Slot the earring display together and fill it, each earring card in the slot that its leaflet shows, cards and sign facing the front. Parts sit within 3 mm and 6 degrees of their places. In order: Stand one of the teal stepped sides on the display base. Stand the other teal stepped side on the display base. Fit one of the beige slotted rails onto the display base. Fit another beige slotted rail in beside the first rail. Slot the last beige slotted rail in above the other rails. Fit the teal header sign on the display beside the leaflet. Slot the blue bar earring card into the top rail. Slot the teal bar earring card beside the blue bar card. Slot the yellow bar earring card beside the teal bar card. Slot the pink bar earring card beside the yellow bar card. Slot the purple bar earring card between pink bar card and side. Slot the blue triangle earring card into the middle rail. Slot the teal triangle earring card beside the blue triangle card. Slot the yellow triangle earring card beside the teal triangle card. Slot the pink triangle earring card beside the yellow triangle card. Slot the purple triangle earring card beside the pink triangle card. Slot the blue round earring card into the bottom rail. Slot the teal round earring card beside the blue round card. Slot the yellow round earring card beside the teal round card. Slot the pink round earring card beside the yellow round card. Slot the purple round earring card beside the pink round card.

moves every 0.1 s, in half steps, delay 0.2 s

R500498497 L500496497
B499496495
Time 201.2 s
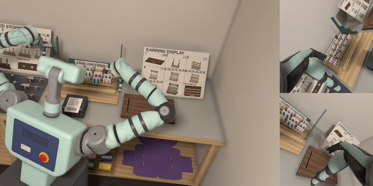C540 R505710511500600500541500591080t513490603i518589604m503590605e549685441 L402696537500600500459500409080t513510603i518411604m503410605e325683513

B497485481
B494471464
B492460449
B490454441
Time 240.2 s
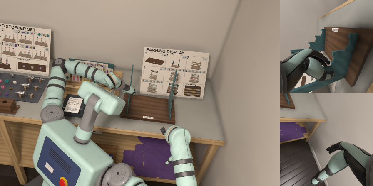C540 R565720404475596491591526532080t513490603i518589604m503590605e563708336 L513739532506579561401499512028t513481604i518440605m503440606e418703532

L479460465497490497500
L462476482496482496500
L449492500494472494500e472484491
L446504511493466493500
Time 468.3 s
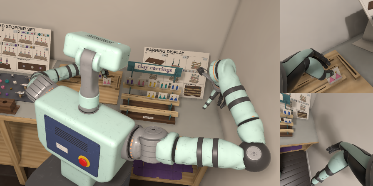C540 R593663434477596487583526550080t513490603i518589604m503590605e599640359 L476745575543590508498510400014t512474604i518447605m504447605e401704498

hold
L499496499
hold
L500504500
L499518501
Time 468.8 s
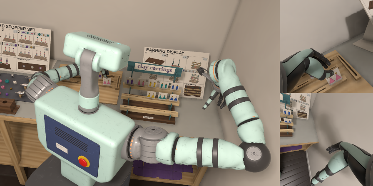C540 R593663434477596487583526550080t513490603i518589604m503590605e599640359 L476745575543590508499510400014t512474604i518447605m504447605e401704498

L499526499
L500528494
L499520496
hold
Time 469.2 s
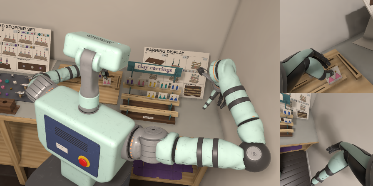C540 R593663434477596487583526550080t513490603i518589604m503590605e599640359 L476750575543590508499510400014t512474604i518447605m504447605e402707497

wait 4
L500496497
hold
hold
Lt500498500i500503500m500503500
Lt500495500i500505500m500505500
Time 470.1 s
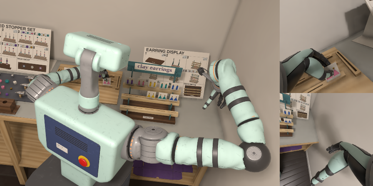C540 R593663434477596487583526550080t513490603i518589604m503590605e599640359 L476752574543590508499510400014t512474604i518447605m504447605e403707497

Li500505500m500505500
Lt500496500i500505500m500506500
Lt500496500i500505500m500506500
Lt500496500i500505500m500505500
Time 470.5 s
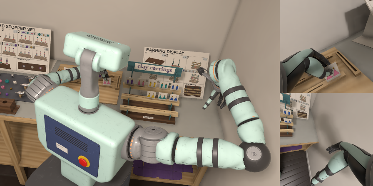C540 R593663434477596487583526550080t513490603i518589604m503590605e599640359 L476752574543590508499510400004t512470604i518453605m504453606e403707497

L500496497t500496500i500504499
L500486497t500499499i500502499m500501499
L499476499t501494498i500504498m500502498
L499464499t501490496i499506498m500504498
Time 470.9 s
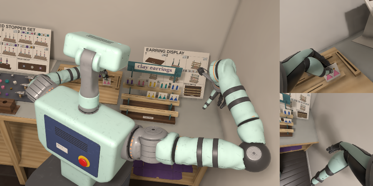C540 R593663434477596487583526550080t513490603i518589604m503590605e599640359 L477751574543590508499510400000t512468605i518456605m504457606e402707497

L499456499t501489496i499506498m500504498
L499458499
L499466499i500507497
L499478499
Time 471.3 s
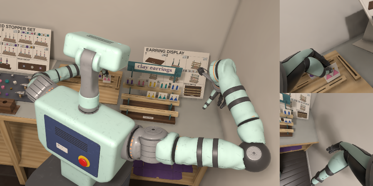C540 R593663434477596487583526550080t513490603i518589604m503590605e599640359 L477743574543590508499510401000t512467604i517457605m504457605e401704498

hold
hold
hold
L500490475
L500482446504500499500
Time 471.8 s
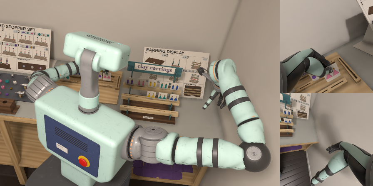C540 R593663434477596487583526550080t513490603i518589604m503590605e599640359 L476740574543590508499510400000t512467604i518457605m504457605e400703499

L503476424510500496500
L506470407514502494500e460518466
L513466400516502493500e468522465
L520466401516502493500e482530465
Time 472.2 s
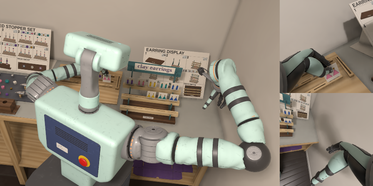C540 R593663434477596487583527550080t513490603i518589604m503590605e599640359 L477737562544589513499515401000t512467604i518457605m504457605e392706493

L530466405516502493500e499536467
L540462410517502492500e516542473
L551462415517502492500e535546479
L561464422517502494500e555548485
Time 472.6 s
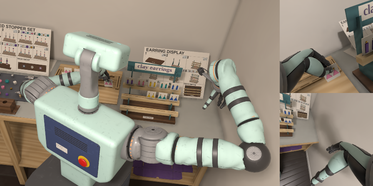C540 R593663434477596487583526550080t513490603i518589604m503590605e599640359 L483729541549584524499528404000t512467604i518457605m504457605e392714486

L572464434517502494500e572546490
L581468445517502492500e582540495
L589476459517502492500e588530500
L596488472518502493500e589520502
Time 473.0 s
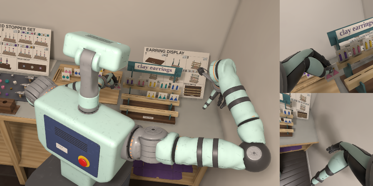C540 R593663434477596487583526550080t513490603i518589604m503590605e599640359 L500721525554577535499542409000t512467604i518457605m504457605e407724483

L595506482517504494500e581512502
L586522487514504494500e566506499
L559534489508502494500e544504496
L530536490e520504494
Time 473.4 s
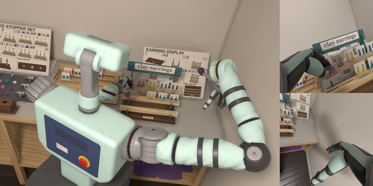C540 R593663434477596487583526550080t513490603i518589604m503590605e599640359 L522722521557570543500553415000t512467604i518457605m504457605e425727483

L508522494
hold
hold
hold
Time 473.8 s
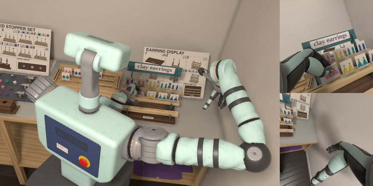C540 R593663434477596487583526550080t513490603i518589604m503590605e599640359 L526727519558568544500554416000t512467604i518457605m504457605e428728482

hold
hold
L496498501
hold
hold
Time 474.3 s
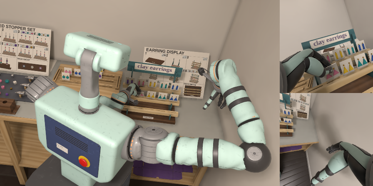C540 R593663434477596487583527550080t513490603i518589604m503590605e599640359 L526727520559568544500554416000t512467604i518457605m504457605e427728482

hold
L496502501500498500500
L497506503500496500500
L497506503
L496504504
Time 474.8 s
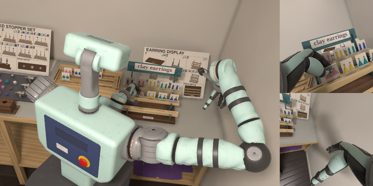C540 R593663434477596487583526550080t513490603i518589604m503590605e599640359 L526728520558568545502554416000t512467604i518457605m504457605e428728482

L497502506
L497500506499500499500
L499496510484500499500
L499492518470500501500
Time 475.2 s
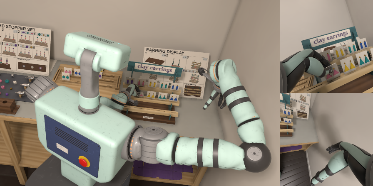C540 R593663434477596487583526550080t513490603i518589604m503590605e599640359 L526729521558568544502553415000t512467604i518457605m504457605e427728482

L497492520463500503500e516490513
L496492521463500503500e517488514
L496494521465500504500e518490510
L496496518467500504500e521490510
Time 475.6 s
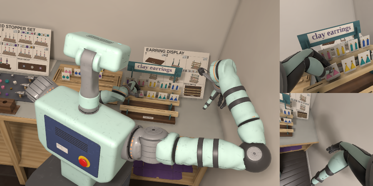C540 R593663434477596487583526550080t513490603i518589604m503590605e599640359 L526729525557578526501530405000t512467604i518457605m504457605e430726484

L499498510479498510500e527490510
L504500504490498518500i499505498m500504498
L510500501496490521500
L511502500497482517500
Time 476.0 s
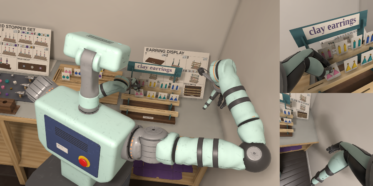C540 R593663434477596487583526550080t513490603i518589604m503590605e599640359 L526729528550586512500513401000t512467604i518457605m504457605e436724486

L507504499496482510500
L501504499497484503500
hold
hold
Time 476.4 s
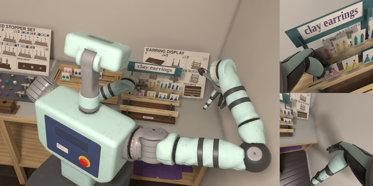C540 R593663434477596487583527550080t513490603i518589604m503590605e599640359 L528731528541590515512511401000t512467604i517457605m503456606e445725483

hold
hold
L497498500
Lt501492498i500504499
Lt500497499i500501499m500502499
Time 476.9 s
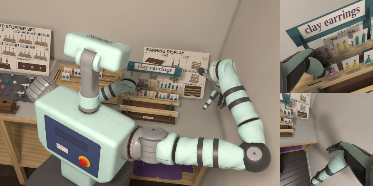C540 R593663434477596487583526550080t513490603i518589604m503590605e599640359 L528731528541590515513511401000t512467604i517457605m503456606e445725483

Lt500501500i500499500m500499500
Lt500501500i500498500m500498500
Lt500502500i500498500m500498500
Lt500502500i500498500m500498500
Lt500506500i500493500m500493500
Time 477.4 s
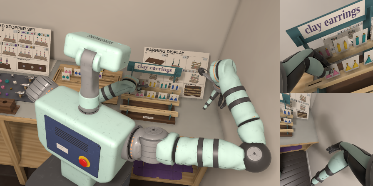C540 R593663434477596487583526550080t513490603i518589604m503590605e599640359 L528731528541590515513511401001t512468604i518456605m503454606e445725483

Lt501505500i500493500
Lt501503500
hold
hold
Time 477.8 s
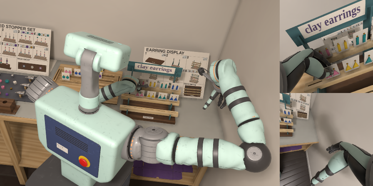C540 R593663434477596487583526550080t513490603i518589604m503590605e599640359 L528731528541590515513511401012t512473604i518449605m503448606e445725483

hold
Le499494507
Le489476531
L499498499e477456557
Le477444565
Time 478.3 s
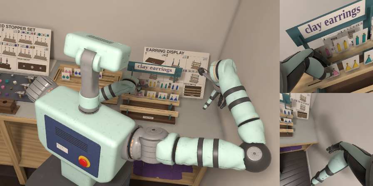C540 R593663434477596487583526550080t513490603i518589604m503590605e599640359 L528731528541590516513511401013t513474604i518448605m503447606e444723485

Le480436565
Le484432561
L496496501497500500500e493452538
Le499480516
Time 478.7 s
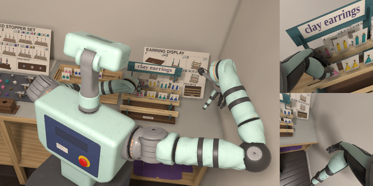C540 R593663434477596487583527550080t513490603i518589604m503590605e599640359 L528731528541590516513512402013t513474604i518448605m503447606e439710499

hold
hold
hold
L497482497499508501500
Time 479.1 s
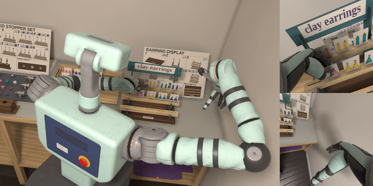C540 R593663434477596487583526550080t513490603i518589604m503590605e599640359 L528731528541590515513511401013t513474604i518448605m503447606e439707501

L496466496499516501500
L492452489497520500500
L484444484494518500500
L469438483496512501500e477474517
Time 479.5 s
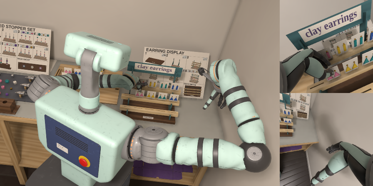C540 R593663434477596487583527550080t513490603i518589604m503590605e599640359 L527724526542590509502509400013t513474604i518448605m503447606e436704503

L452436489500504503500e469474517
L434448510501500504500e452476514
L419466535500500506500e432476511
L416482555500500506500e422478507
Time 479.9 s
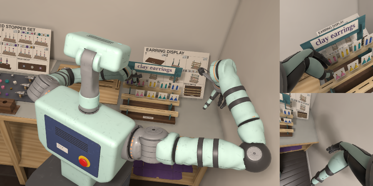C540 R593663434477596487582527550080t513490603i518589604m503590605e599640359 L518713525541591507498509400013t513474604i518448605m503447606e428699506

L419496563501498507500e425480501
L423504568501498507500
L426508571500500506500
L428512572501500504500
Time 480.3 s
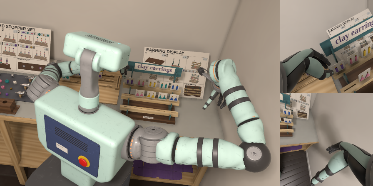C540 R593663434477596487583526550080t513490603i518589604m503590605e599640359 L498712541536593507498509400013t513474604i518448605m503447606e412695507

L431516572503498506500
L433520572503498506500
L433524572503500506500
L435524573503500506500
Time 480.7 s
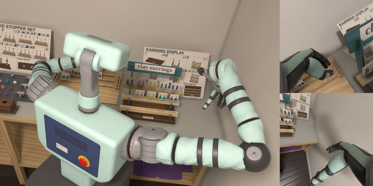C540 R593663434477596487583526550080t513490603i518589604m503590605e599640359 L485716555532594508498510400013t513474604i518448605m503447606e400692504

L435526573503500506500
L436530572503500506500
L439530572501498504500
L442532572501498504500
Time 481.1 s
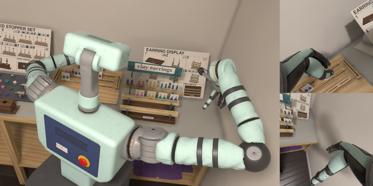C540 R593663434477596487583526550080t513490603i518589604m503590605e599640359 L468723574528596509497510401013t513474604i518448605m503447606e395691502

L442534572503498506500
L443538571503500506500
L445542569503500506500
L446546565503498506500
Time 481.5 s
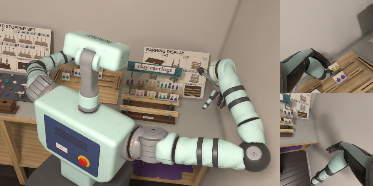C540 R593663434477596487583526550080t513490603i518589604m503590605e599640359 L455732590524597510497511401013t513474604i518448605m503447606e398691503

L450548561503498506500
L462544547
L474536528
L489520511
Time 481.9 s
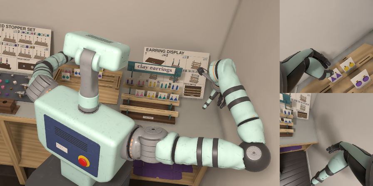C540 R593663434477596487583526550080t513490603i518589604m503590605e599640359 L446741602521597510497511401013t513474604i518448605m503447606e407693506

hold
hold
hold
hold
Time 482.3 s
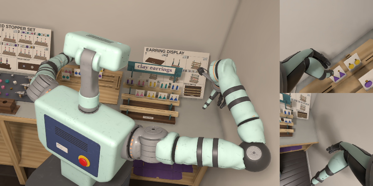C540 R593663434477596487583526550080t513490603i518589604m503590605e599640359 L444744603521597511497512401013t513474604i518448605m503447606e409693507

hold
L503496497
hold
L501496496
hold
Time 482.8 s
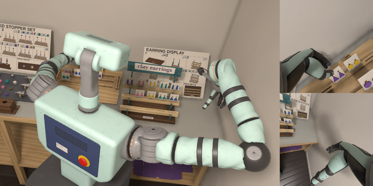C540 R593663434477596487583526550080t513490603i518589604m503590605e599640359 L445744603521597511497512401013t513474604i518448605m503447606e409693507

hold
L500510500
L500524503497502500500
L500528500
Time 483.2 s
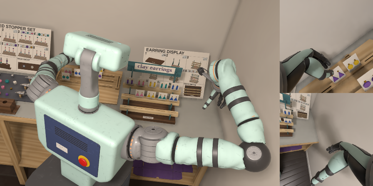C540 R593663434477596487583526550080t513490603i518589604m503590605e599640359 L445747604521597511497512401013t513474604i518448605m503447606e410694507

L500526494500500500500
L500514494
L499502496
hold
